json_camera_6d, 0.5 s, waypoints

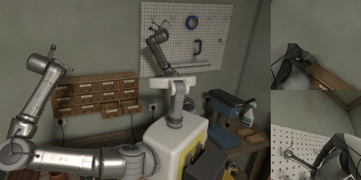R 186 -463 1274, -17 -13 98, 60 -80 0, 0, tips 18 40 123, 19 62 123, 7 49 68, -11 47 60. L -388 -133 923, 45 9 89, 84 28 -45, 104, tips 9 10 133, 25 -112 135, 6 -113 135, -11 -113 131. Camera 1916, 0 -92 -39
{"right": {"position": [0.186, -0.463, 1.274], "rotation": [-0.779, -0.589, -0.216, 0.603, -0.798, -0.002], "gripper": 0.000, "thumb": [0.018, 0.040, 0.123], "index": [0.019, 0.062, 0.123], "middle": [0.007, 0.049, 0.068], "ring": [-0.011, 0.047, 0.060]}, "left": {"position": [-0.388, -0.133, 0.923], "rotation": [0.296, -0.954, -0.047, 0.845, 0.284, -0.453], "gripper": 0.104, "thumb": [0.009, 0.010, 0.133], "index": [0.025, -0.112, 0.135], "middle": [0.006, -0.113, 0.135], "ring": [-0.011, -0.113, 0.131]}}

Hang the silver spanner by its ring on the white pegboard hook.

{"right": {"position": [0.200, -0.533, 1.258], "rotation": [-0.710, -0.703, -0.049, 0.683, -0.704, 0.196], "gripper": 0.000, "thumb": [0.017, 0.047, 0.120], "index": [0.021, 0.053, 0.118], "middle": [0.007, 0.049, 0.068], "ring": [-0.011, 0.047, 0.060]}, "left": {"position": [-0.388, -0.132, 0.921], "rotation": [0.296, -0.954, -0.049, 0.844, 0.285, -0.453], "gripper": 0.104, "thumb": [0.009, 0.010, 0.133], "index": [0.025, -0.112, 0.135], "middle": [0.006, -0.113, 0.135], "ring": [-0.011, -0.113, 0.131]}}
